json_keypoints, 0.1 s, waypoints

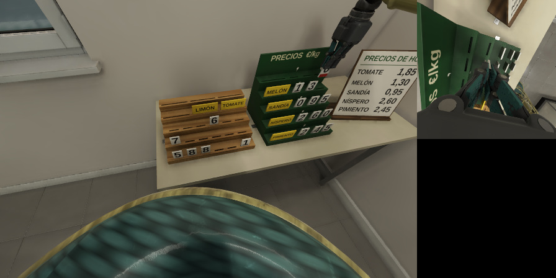R 871 -256 284, -1 0 -100, -87 -50 1, 4. Base. Head 18 53. Camera 121 22 601, 57 19 -80, 31 -95 0
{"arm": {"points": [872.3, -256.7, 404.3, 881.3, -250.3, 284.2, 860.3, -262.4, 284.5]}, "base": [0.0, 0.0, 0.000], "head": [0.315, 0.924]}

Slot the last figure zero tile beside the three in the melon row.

{"arm": {"points": [891.5, -285.4, 364.3, 900.3, -279.7, 244.3, 883.0, -289.7, 244.2]}, "base": [0.1, 0.0, 0.001], "head": [0.325, 0.908]}
